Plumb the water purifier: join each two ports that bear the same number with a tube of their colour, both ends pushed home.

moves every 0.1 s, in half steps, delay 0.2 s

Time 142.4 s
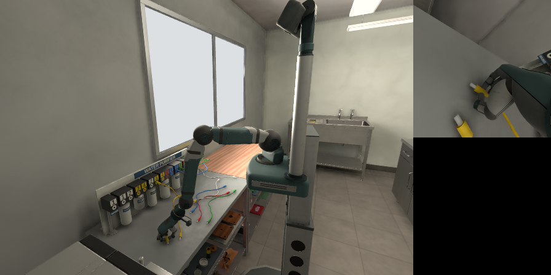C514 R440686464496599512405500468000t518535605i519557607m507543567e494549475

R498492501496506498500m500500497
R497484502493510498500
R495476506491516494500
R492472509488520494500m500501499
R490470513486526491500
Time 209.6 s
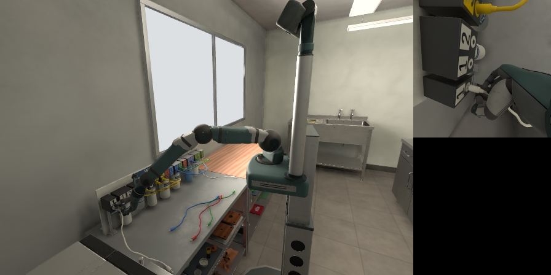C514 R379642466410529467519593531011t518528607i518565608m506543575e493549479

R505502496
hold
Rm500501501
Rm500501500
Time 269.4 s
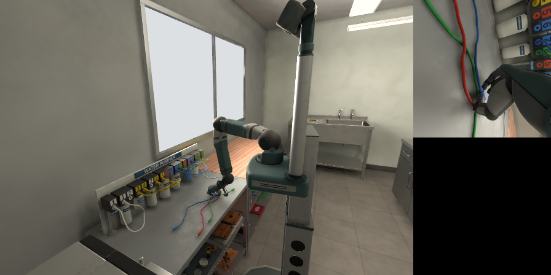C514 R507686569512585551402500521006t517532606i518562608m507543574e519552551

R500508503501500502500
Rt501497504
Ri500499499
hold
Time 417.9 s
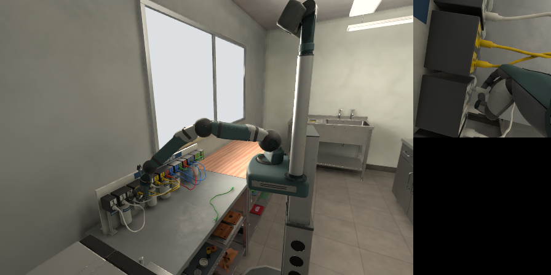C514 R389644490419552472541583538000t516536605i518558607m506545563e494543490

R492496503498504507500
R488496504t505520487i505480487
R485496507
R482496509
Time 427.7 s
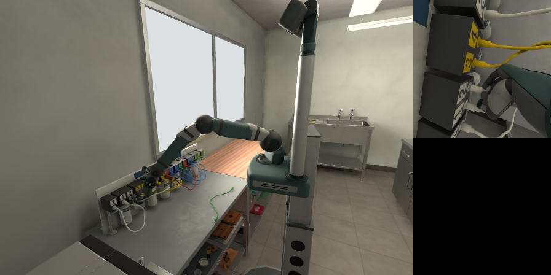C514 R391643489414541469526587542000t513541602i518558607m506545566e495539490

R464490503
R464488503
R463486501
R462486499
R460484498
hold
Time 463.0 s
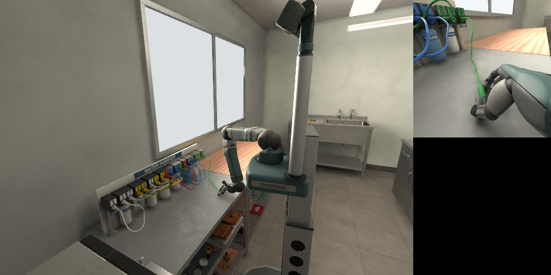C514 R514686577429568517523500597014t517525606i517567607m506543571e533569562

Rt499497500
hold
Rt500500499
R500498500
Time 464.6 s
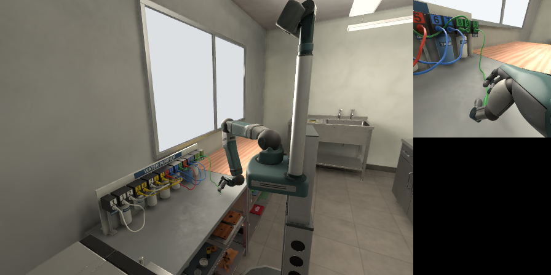C514 R513673575441579515505485599022t517521606i517572608m506543574e532554561

R487466487530458457500
R488466491531460456500
R491470495531460456500
R495472496531460456500
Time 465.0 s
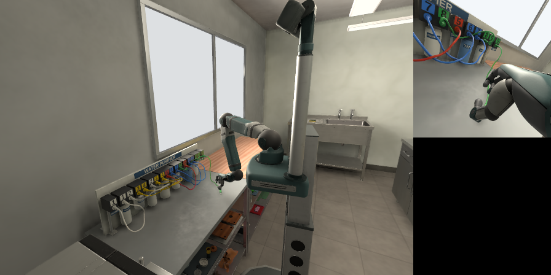C514 R512667573462591519471469590022t517521606i517572608m506543574e530544558

R497476500531460456500
R500480503531462456500
R501486507531462456500
R502490509533462454500
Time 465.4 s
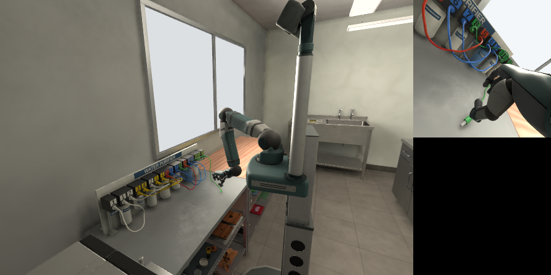C514 R512662573485593533438465570022t517521606i517572608m506543574e529537555

R506496511534462456500
R509500511534464456500
R510508513534464456500
R508512514534464456500
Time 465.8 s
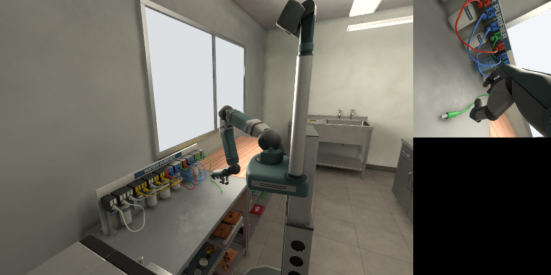C514 R513661576501587550415474546022t517521606i517572608m506543574e529534554

R507516512529470462500
R506516508524476469500
R505514504516482478500
R503510500512488486500
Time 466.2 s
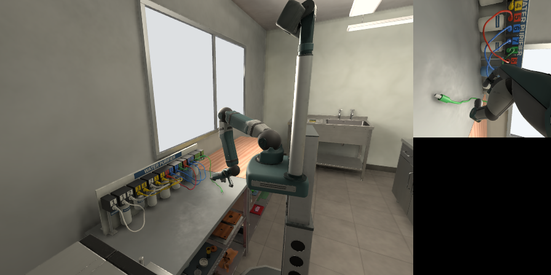C514 R516663579510570571402495519022t517521606i517572608m506543574e528538555

R500506500505494494500
R500502500
hold
R502498499500500500500
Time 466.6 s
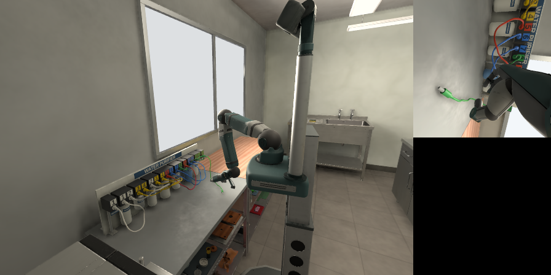C514 R516664579511566575401500514022t517521606i517572608m506543574e527540555

hold
R500500500
hold
hold
hold
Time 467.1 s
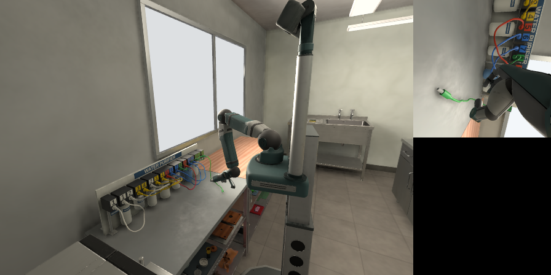C514 R516664579511566575401500514022t517521606i517572608m506543574e527540555

hold
hold
hold
hold
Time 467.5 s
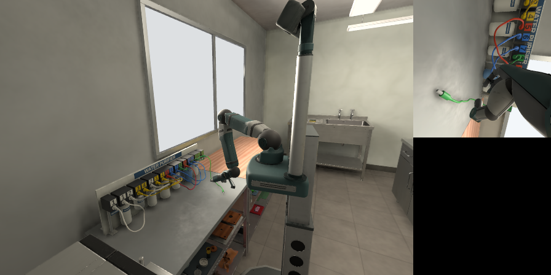C514 R516664579511566575401500514022t517521606i517572608m506543574e527540555

hold
hold
hold
hold
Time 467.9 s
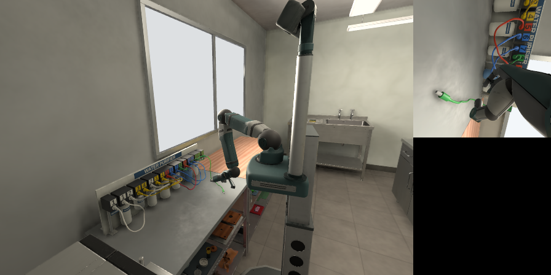C514 R516664579511566575401500514022t517521606i517572608m506543574e527540555

hold
hold
hold
R512512503500504500500
R526524508500506500500
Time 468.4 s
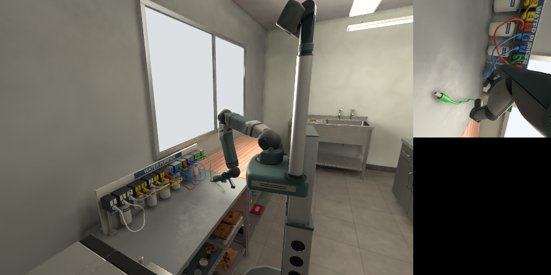C514 R516664579511566575401500514022t517521606i517572608m506543574e527540555

R535536509500508500500
R532542508500508500500
R525542506500506500500
R515534503500504500500
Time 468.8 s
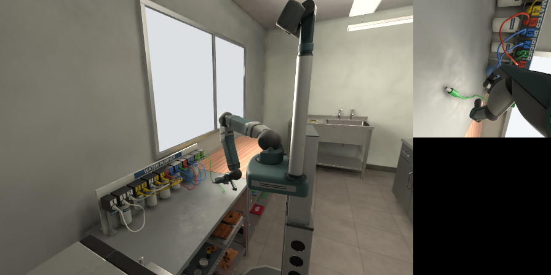C514 R522671581514566574402500519022t517521606i517572608m506543574e530548559

R507520502
hold
hold
hold
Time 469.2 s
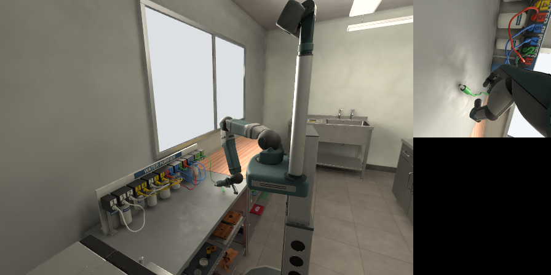C514 R524675581516566574402500521022t517521606i517572608m506543574e531553560

R505516504500502500500t500505500i500495500
R508530507
R506538505500502500500
R502536503i500497500
R500530500
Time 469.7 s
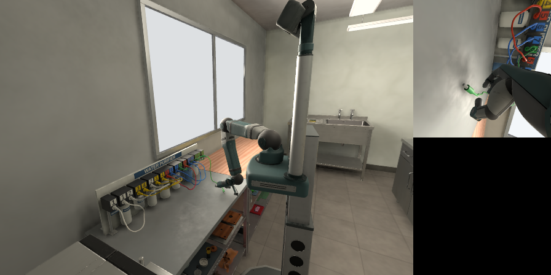C514 R525679582517566574402500522016t517525606i517568608m506543574e531558561

R500520500t500497500i500499500
R500510500t500503499i501494498m500500499
Rt500502500i500499500m500500501
Rt501505499i501495498m500500499
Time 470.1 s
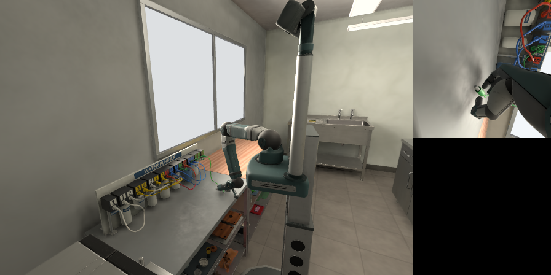C514 R525685582517566574402500522015t517525606i517566608m506543574e531562561

Rt501501501i500502501m500501501
Rt501503501i500498501
R500500497t500503501
Rt500504498i501495498m500500499
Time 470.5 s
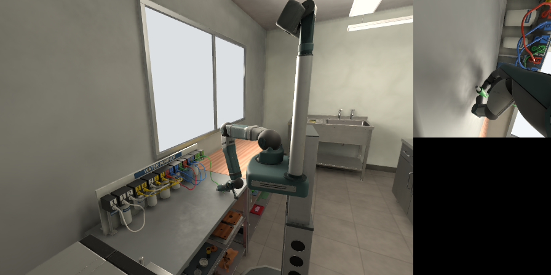C514 R525685582517566574402500522009t517529605i518563607m506543573e531562561

R502500499494502502500t500502500i500499500m500500501
R500500500487506503500t501504498i501495498m500500499
R498500501479512506500t501507497i501492497m500500497
R496500501473516508500t501508496
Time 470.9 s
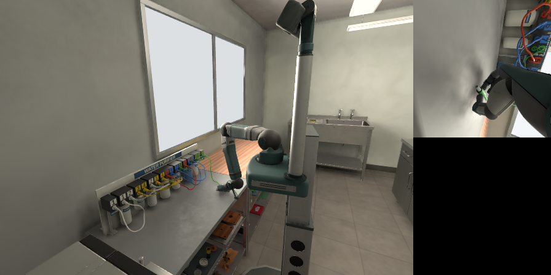C514 R525685582517567572403500523005t518532606i518561607m506544574e531561561

R493500501469520509500t500506498m500500497
R491498502470520510500t500503499i501495498m500500497
R490498500471522512500t500502500i501497499m500500497
R490500500471524512500t499500500m500500497
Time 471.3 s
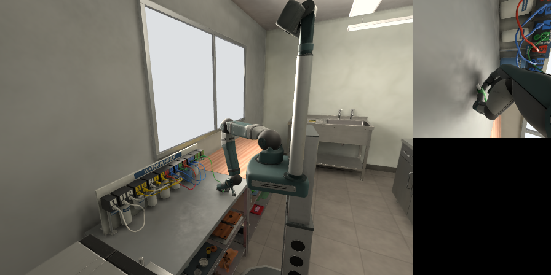C514 R524686581520581555406500534002t518534605i518560607m506544570e532553561

R487500500473524514500i500499499m500500497
R486500501475526514500t500499500
R486500498475526514500t500499500m500500501
R486500498478526514500i500499500m500500503
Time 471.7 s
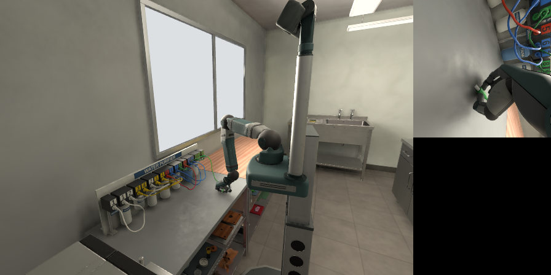C514 R522686581520591536413500549003t518534606i518560608m506544567e532548560

R484500499479528516500
R487500500481528515500m500500503
R487500500482528516500i500501500
R487500500483530518500t500499500m500500502
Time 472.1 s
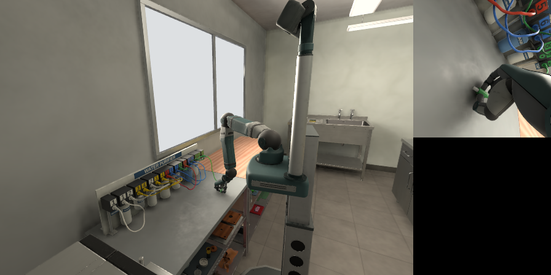C514 R519686580515597517424500565004t518533606i518560608m506544569e532546560

R486502498485530519500m500500502
R487502500486530518500i500499500
R489502499486530518500
R489500499487530520500m500500501
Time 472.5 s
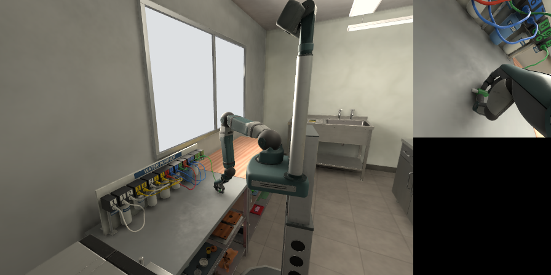C514 R516687579507600505437500578005t517532606i518561608m506543571e532546560

R489500499490530520500
R489502499490530520500
R492502499492530522500
R492502499493530523500
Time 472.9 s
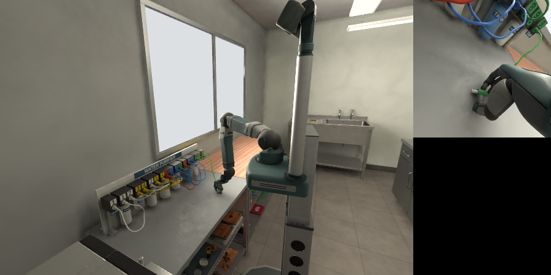C514 R513687579491599496458500591005t517531606i518560608m506543572e531547559

R492502499493528523500
R492502499494528525500
R494502499497528525500
R496502498497526525500
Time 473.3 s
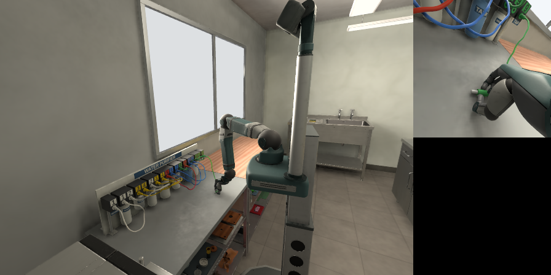C514 R511687578476597494475500597005t517531606i518560608m506543572e531549560

R497502500498526527500
R499502498498524527500
R500502500499516518500
hold
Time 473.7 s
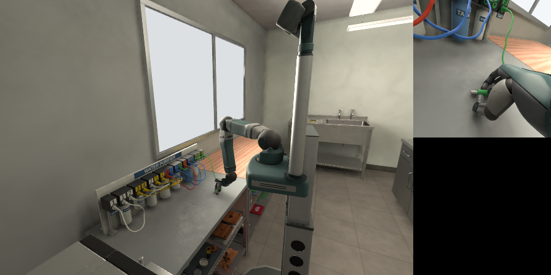C514 R509687578458591497493500600006t517531606i518560608m506543572e530553560

R500500500
hold
Rt501503499i500498499
R500502500t502510496i502492496m500500499
